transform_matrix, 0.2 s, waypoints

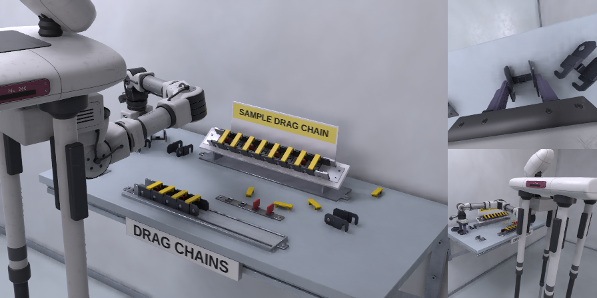R 668 385 873, 0 0 -100, 98 21 0, 53. Base. Camera -524 -1319 1674, 63 68 -37, 74 -67 4
matrix: -0.214 0.977 0.005 0.668 0.977 0.214 0.001 0.385 0.000 0.005 -1.000 0.873; gripper: 0.053
base: 0.000 0.000 0.000

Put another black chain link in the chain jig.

matrix: -0.214 0.977 0.005 0.668 0.977 0.214 0.001 0.385 0.000 0.005 -1.000 0.875; gripper: 0.042
